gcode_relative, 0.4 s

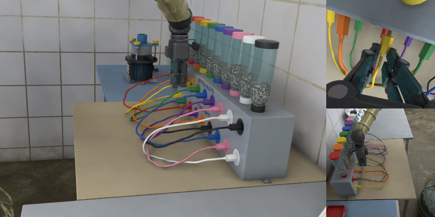R 846 -54 145, 4 0 -100, -9 -100 0, 16. Base. Camera 327 -1335 503, 32 89 -32, 94 -32 5

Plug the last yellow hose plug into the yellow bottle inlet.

G91 G1 X12.1 Y-2.1 Z1.1 A-0.1 B-0.3 C0.0 S8.5
